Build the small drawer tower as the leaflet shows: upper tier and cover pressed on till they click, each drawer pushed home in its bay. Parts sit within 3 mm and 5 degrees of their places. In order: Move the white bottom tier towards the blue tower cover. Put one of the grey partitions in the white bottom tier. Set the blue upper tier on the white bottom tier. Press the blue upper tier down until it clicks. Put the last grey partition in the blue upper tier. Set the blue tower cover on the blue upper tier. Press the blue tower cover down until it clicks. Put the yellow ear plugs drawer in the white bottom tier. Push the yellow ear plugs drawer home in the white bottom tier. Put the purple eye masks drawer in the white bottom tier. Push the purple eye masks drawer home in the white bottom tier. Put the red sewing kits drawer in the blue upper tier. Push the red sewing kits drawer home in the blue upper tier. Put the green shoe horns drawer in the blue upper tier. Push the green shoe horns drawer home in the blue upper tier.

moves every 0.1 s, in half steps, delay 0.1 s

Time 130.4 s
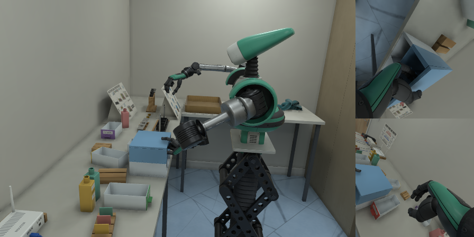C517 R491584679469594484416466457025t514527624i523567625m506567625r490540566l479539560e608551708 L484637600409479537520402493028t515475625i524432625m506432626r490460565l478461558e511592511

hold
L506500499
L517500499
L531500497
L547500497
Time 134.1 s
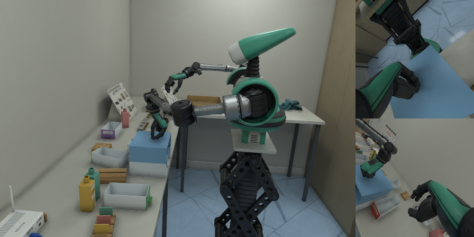C517 R491584678469594485417465457025t514527624i523567625m506567625r490540566l479539560e608551708 L472633607463593503408462507000t514461624i522455622m505454623r490459560l478460555e505578540

hold
Li502494502
Lt501495498
R492504512 L490518502
R493506525501500497500 L490504502i502494503
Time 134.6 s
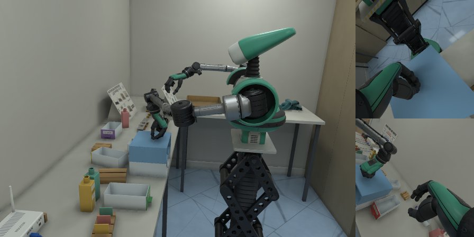C517 R491584679469594485416465457025t514527624i523567625m506567625r490540566l479539560e608551708 L472633607462593503408462507000t513462624i522455622m505453623r490459560l478460555e505578540

R495512548502500495500 L490484502499498498500t500496499m500497502
R496516571502500495500 L494458501501496497500t500497499m500498501
R500514581502500495500 L500442500501488497500
R505512576504498494500 L504444498500480496500e495472498
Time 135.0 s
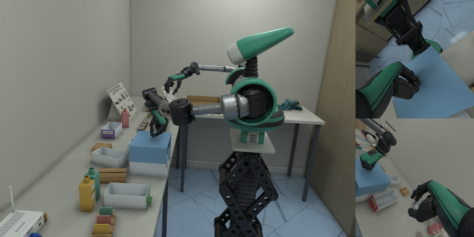C517 R491587695473595486415470457025t514527624i523567625m506567625r490540566l479539560e607552709 L471624608464593501407464501000t514459623i524450625m505450625r490459560l478460555e504575540

R506510559 L501454497500474491500e495466498
R502506534501500497500 L498462495502468490500e493470494
R498504516 L497468493502466490500i500501500m500501500
L498468490502466490500t499498500
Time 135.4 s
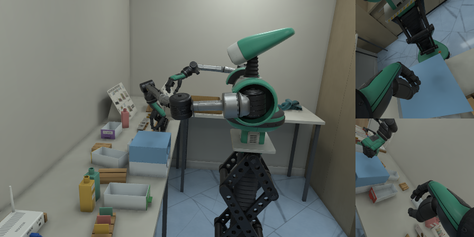C517 R491588702475596486415471456025t514527624i523567625m506567625r490540566l479539560e605553709 L471617607471595495406470482000t514459623i524450625m505450625r490459560l478460555e503570538

L500470489502466490500
L500470489504466489500i499501499
L500472485505466491500
L499474483505466491500
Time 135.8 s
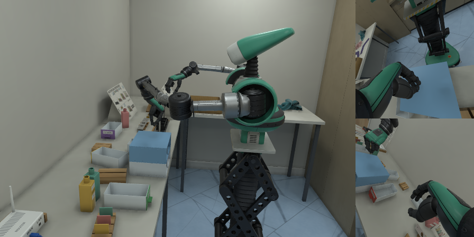C517 R491589702475596486415471456025t514527624i523567625m506567625r490540566l479539560e605553709 L471610603481598491413478455000t514459623i524450625m505450625r490459560l478460555e503569534

L498476481505466491500
L499478478505466491500i500502500
L500478476508466492500
L501480473508466492500i499502499
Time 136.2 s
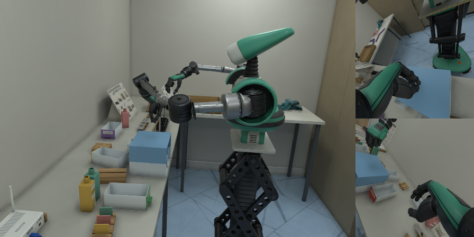C517 R491589702475596486415471456025t514527624i523567625m506567625r490540566l479539560e605553709 L471606600488599491425485436000t514459623i524450625m505450625r490459560l478460555e503570525

L501482473508466492500e504500450
L501484471508466492500t499497499e509502446
L500486470508466494500e512514447
L502490469508466494500e516522447
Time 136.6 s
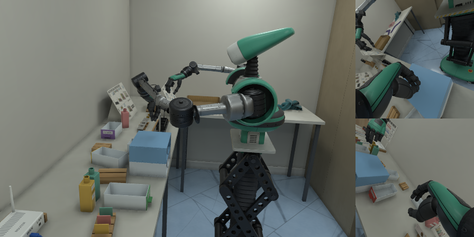C517 R491589702475596486415471456025t514527624i523567625m506567625r490540566l479539560e605553709 L472602593496600495446493416000t514459623i523450625m505450625r490459560l478460555e504572514

L502492469509466496500
L501490467509466496500
L501494467509466496500
L501494467509466496500
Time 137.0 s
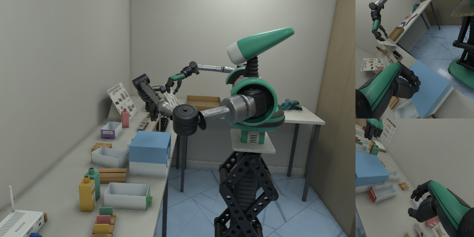C517 R491589702475596486415471456025t514527624i523567625m506567625r490540566l479539560e605553709 L472600587499600500466500406000t514459623i523450625m505450625r490459560l478460555e509575502

L501494462510466498500
L502494455510466498500m501502500
L502490445511466500500
L501486432511466500500
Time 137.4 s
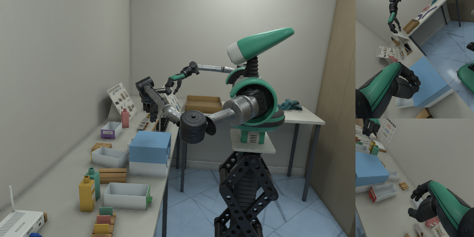C517 R491589702475596486415471456025t514527624i523567625m506567625r490540566l479539560e605553709 L472599578500600508492508401000t514459623i523450625m506450625r490459560l478460555e516577488

L500484421511466500500m500501499
L501484417511468500500
L500482415511468500500e571478432
L501482417510466502500e577470436
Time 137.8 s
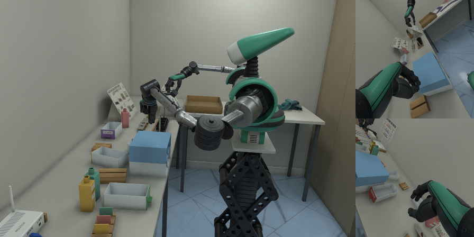C517 R491589702475596486415471456025t514527624i523567625m506567625r490540566l479539560e605553709 L471595558496599516520517403000t514459623i523450625m506450625r490459560l478460555e530575472

L501482417510466502500t499498499e580468443
L501482417510466502500m499501499
L500480415508466503500
L502480416509466505500
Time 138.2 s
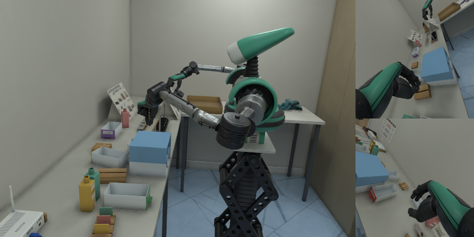C517 R491589702475596486415471456025t514527624i523567625m506567625r490540566l479539560e605553709 L471591542490597521541523412000t514459623i523450625m506450625r490459560l478460555e548567460

L502482416509466505500
L501482417509466505500
L501482419507468506500t499499500i500499500m500499500r500500501l501500501
L501484423507470506500t499506501i501493501m501493501r500500502l501501502e573458496
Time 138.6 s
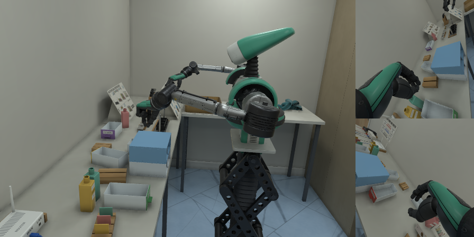C517 R491589702475596486415471456025t514527624i523567625m506567625r490540566l479539560e605553709 L470587524480595523561530427000t514459623i523450625m505450625r490459561l478460555e567554456

L501486436506474504500t499514501i501486501m501485501l500501504
L500490454503480503500t500515501i500484501m500485501r500500502l500501504
L501494473501488502500i500489500m500490500r500500502
L500498489501496502500r500500502
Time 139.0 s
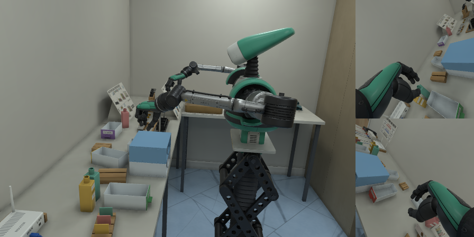C517 R491588702475596486415471456025t514527624i523567625m506567625r490540566l479539560e605553709 L470585514474594523571534438026t513474624i524433626m506433626r490459564l479461559e576549456

L499500498t501501500r500500502
hold
Lr500501501
Lt501499500r500501501 B501500503
B503498511
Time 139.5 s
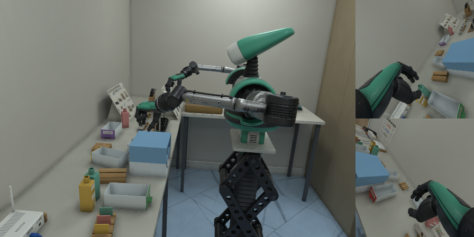C517 R491588702475596486415471456025t514527624i523567625m506567625r490540566l479539560e605553709 L470585513474594523571535438027t514474624i524433625m506433625r490460566l479461559e577549456

B506496524
B509495537
B512494548
B515492557
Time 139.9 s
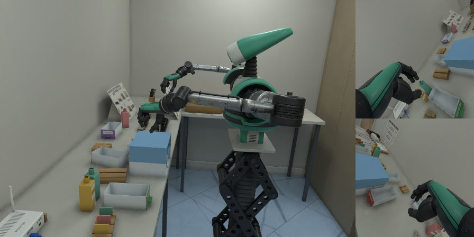C517 R479588695476596484419471449025t514527624i523567625m506567625r490540566l479539560e588553713 L474585506472594520575535444026t515474624i524433625m506433625r490460566l479461559e586549458

B517491566
B519491572
B519490575
B519490576
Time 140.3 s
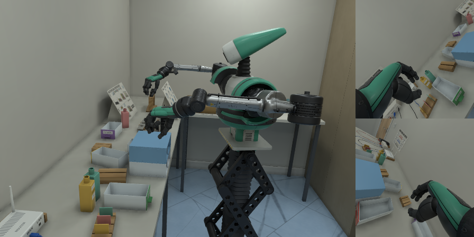C517 R447589673480596479433471431025t514527624i523567625m506567625r490540566l479539560e553553715 L486585487468594514586535463026t515474624i524433625m506433625r490460566l479461559e605549466

B519490575
B519491571
B517492565
B515492557
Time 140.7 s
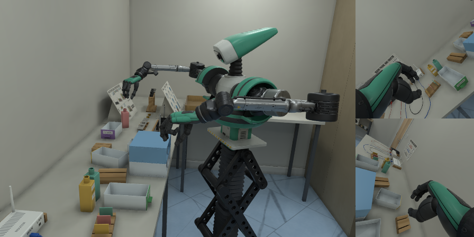C517 R424589646485596476449471419025t514527624i523567625m506567625r490540566l479539560e518553710 L501585473466594506592534482026t515474624i524433625m506433625r490460566l479461559e622549477

B512493547
B509495536
B506497523
B503499511
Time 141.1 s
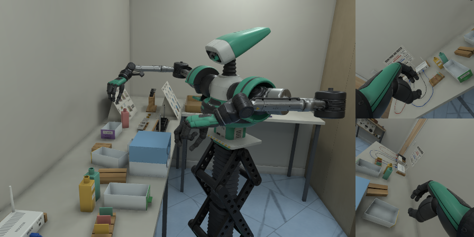C517 R414589630488596474459472414025t514527624i523567625m506567625r490540566l479539560e501553704 L510585467466594503594534493026t515474624i524433625m506433625r490460566l479461559e630549484

hold
hold
hold
hold
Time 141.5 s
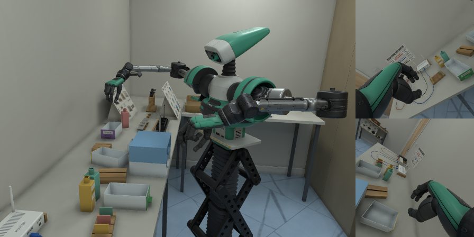C517 R414588629488596474459471413025t514527624i523567625m506567625r490540566l479539560e500553704 L511585466465594502594535493026t515474624i524433625m506433625r490460566l479461559e630549485

hold
hold
hold
hold
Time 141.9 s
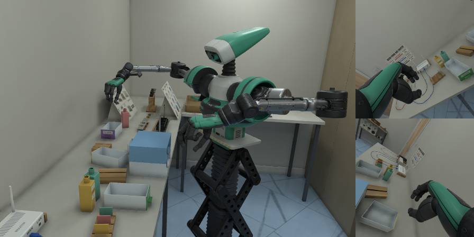C517 R413589629488596474459471413025t514527624i523567625m506567625r490540566l479539560e500553704 L511585466466594502594534493026t515474624i524433625m506433625r490460566l479461559e630549485

R497514495
R490532489
R480556479
R474574471502500500500
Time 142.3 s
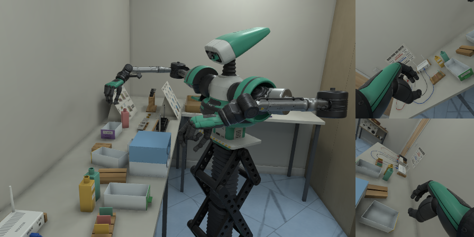C517 R412593627488596474459471413025t514527624i523567625m506567625r490540566l479539560e497555703 L511585466466594502594535493026t515474624i524433625m506433625r490460566l479461559e630549485

R471586468
R469590466502500499500
R468588461504500499500
R465582457506500499500
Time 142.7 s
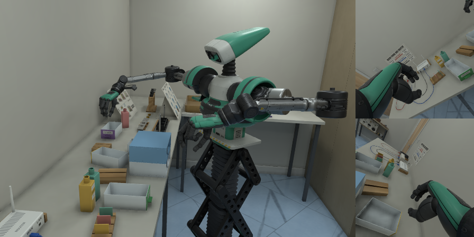C517 R405614619490596476459474413025t514527624i523567625m506567625r490540566l479539560e487563697 L511585466466594502594534493026t515474624i524433625m506433625r490460566l479461559e630549485

R460576453511498497500
R459574449516496494500
R464576454520496493500
R472582464523496491500
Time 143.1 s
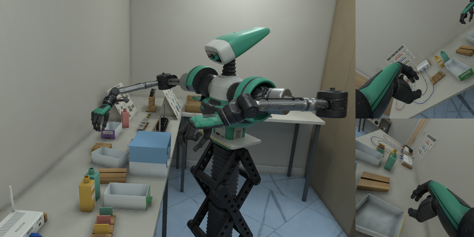C517 R397629610494598484460483410025t514527624i523567625m506567625r490540566l479539560e475574684 L511585466466594502594534493026t515474624i524433625m506433625r490460566l479461559e630549485

R481580477522498493500e463528440
R491574486520498494500
R496556493513498497500
R499538498509498498500
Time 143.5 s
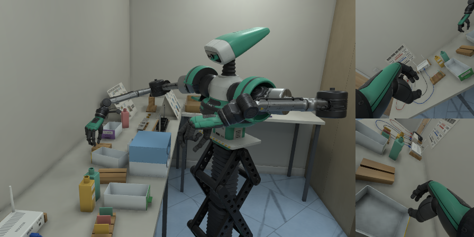C517 R393647606500600499462499407025t514527624i523567625m506567625r490540566l479539560e469580673 L511585466466594502594534493026t515474624i524433625m506433625r490460566l479461559e630549485

R500520500
R500506500502500500500
hold
hold
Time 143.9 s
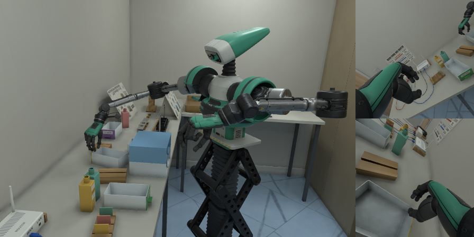C517 R393649606500600502462502407025t514527624i523567625m506567625r490540566l479539560e469581672 L511585466466594502594534493026t515474624i524433625m506433625r490460566l479461559e630549485

R500500500
hold
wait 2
R502508499
R504518499
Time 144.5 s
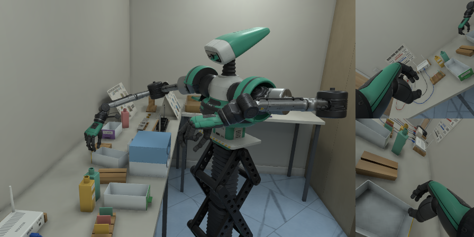C517 R393651605500600502462502407025t514527624i523567625m506567625r490540566l479539560e469581671 L511585466466594502594535493026t515474624i524433625m506433625r490460566l479461559e630549485

R505532497
R503542497
R500546498
R500542500
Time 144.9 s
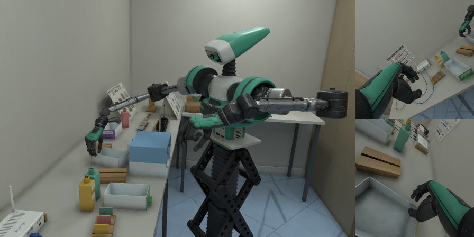C517 R394659605501600501462502407025t514527624i523567625m506567625r490540566l479539560e469585669 L511585466466594502594534493026t515474624i524433625m506433625r490460566l479461559e630549485

R500528502
R502516500
R500506500
hold
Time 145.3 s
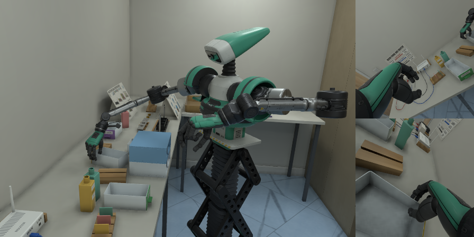C517 R394663605501600501462501407025t514527624i523567625m506567625r490540566l479539560e469587668 L511585466466594502594534493026t515474624i524433625m506433625r490460566l479461559e630549485

hold
Rt501504500i500498500m500498500
Rt501506500i500496500m500496500
Ri500496500m500496500
Rt500505500i500496500m500496500
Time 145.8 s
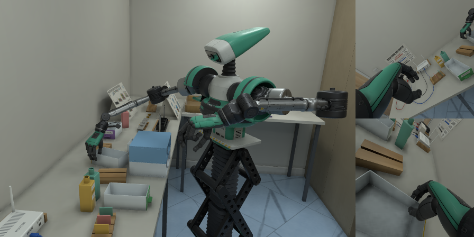C517 R394663605500600501462501407017t515532624i523564625m506564625r490540566l479539560e469587668 L511585466466594502594534493026t515474624i524433625m506433625r490460566l479461559e630549485

Rt500504500i500496500m500496500
Rt500504500i500496500m500496500
Rt500504500i500495500m500496500
Rt500504500i500495500m500496500
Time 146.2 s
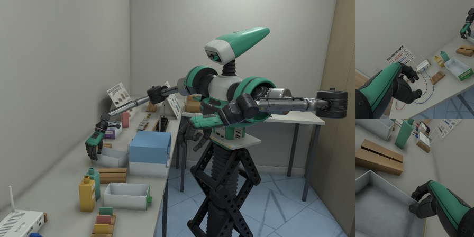C517 R394663605500600501462501407007t515536624i523558625m506559625r490540566l479539560e469587668 L511585466466594502594534493026t515474624i524433625m506433625r490460566l479461559e630549485

Rt500504500i500495500m500496500
Rt500505500i500495500m500496500
Rt500502500i500495500m500496500
Rt500500499i500500499m500498500
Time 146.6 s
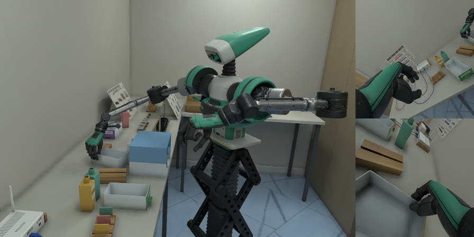C517 R394663605500600501462501407000t515539625i524554626m506554626r490540566l479539560e469587668 L511585466466594502594535493026t515474624i524433625m506433625r490460566l479461559e630549485

Rt500511496i499495498m500497498r500501499l500500499
Rt502521492i498492496m500494496r500500497l500500497
Rt503526489i497488495m499491494
Rm499490495r500500497l501500497
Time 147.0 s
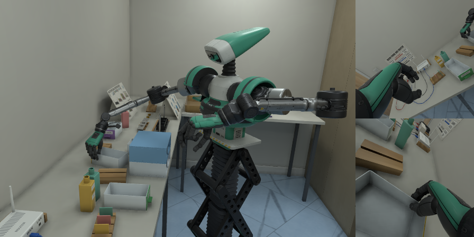C517 R394663605500600501462501407000t515541624i524554625m506554625r490540563l479539557e469587668 L511585466466594502594534493026t515474624i524433625m506433625r490460566l479461559e630549485

Rt502523490r500500497
Rr500500497l501501498
R500498498t503523490r500500497l500500498
hold
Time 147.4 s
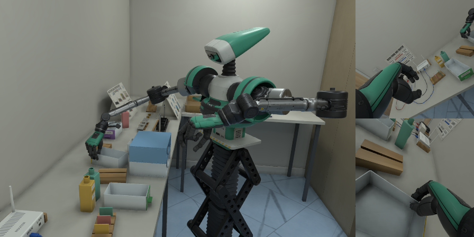C517 R394663605500600501462501407000t515541624i524554625m506554625r490540560l479540554e469587668 L511585466466594502594534493026t515474624i524433625m506433625r490460566l479461559e630549485

Rr500501497l500500498
hold
hold
R500494500r499501499l500501499
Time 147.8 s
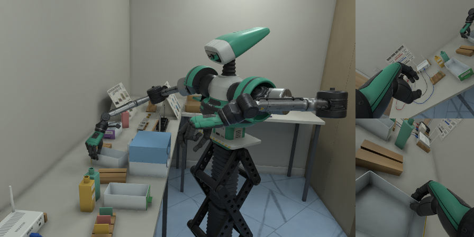C517 R394663605500600501462501407000t515541624i524554625m506554625r491541557l479540553e469587667 L511585466466594502594534493026t515474624i524433625m506433625r490460566l479461559e630549485

R500484500
R500466500500502500500
R500448500500506500500i497487495r500501499l500501499
R500430498500514498500e500460527
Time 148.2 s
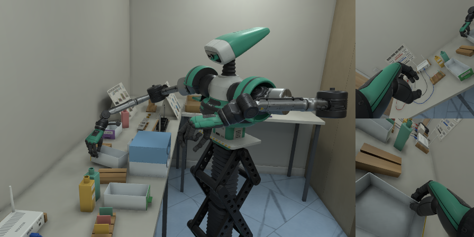C517 R394654605500600502459502409000t515541624i524554626m506554624r490542556l478542551e469584670 L511585466466594502594534493026t515474624i524433625m506433625r490460566l479461559e630549485

R502418499500522498500
R503412497500530500500
R505412495500534500500
R510412494499536498500
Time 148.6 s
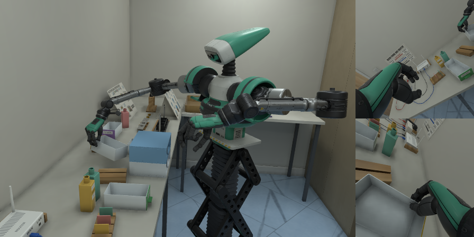C517 R395636604500600502440502420000t515541624i523553626m506554624r490542556l478542551e470575677 L511585466466594502594534493026t515474624i524433625m506433625r490460566l479461559e630549485

R512412495499536498500
R516414492500536498500
R524416487500536498500
R531422483500538500500
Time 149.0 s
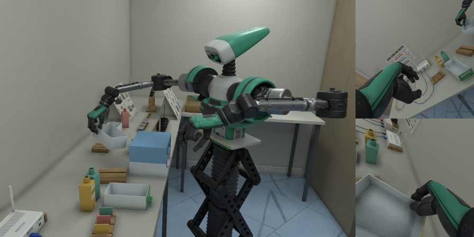C517 R399618602501600501420502440000t515541624i523553626m506554624r490542556l478542551e472569682 L511585466466594502594534493026t515474624i524433625m506433625r490460566l479461559e630549485

R540428481500538498500
R549442477499534498500
R551456475499532498500
R544474480500524498500
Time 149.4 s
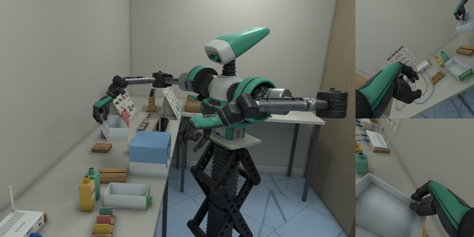C517 R408607598501600500409501460000t515541624i523553626m506553624r490542556l478542551e473567683 L511585466466594502594534493026t515474624i524433625m506433625r490460566l479461559e630549485

R532486485500516498500
R516496492500508498500
hold
hold
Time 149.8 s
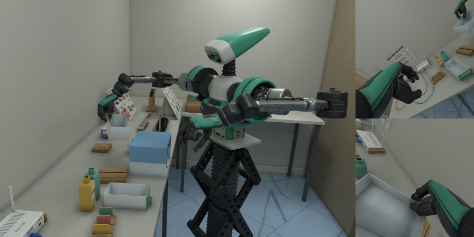C517 R412605596501600500406501467000t515541624i523553626m506553624r490542556l478542551e472567682 L511585466466594502594534493026t515474624i524433625m506433625r490460566l479461559e630549485

hold
hold
B499502498
B498506493
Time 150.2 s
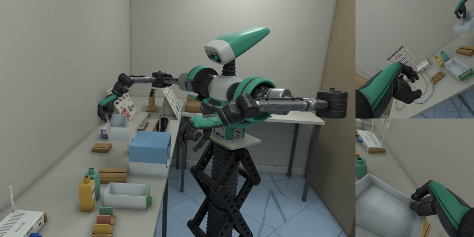C517 R412606597502600500406502467000t515541624i523553626m506553624r490542556l478542551e473567682 L510585466466594502594534493026t515474624i524433625m506433625r490460566l479461559e630549484

B496510488
B494514483
B493519478
Ri497487494m500492496r500501500 B492523473
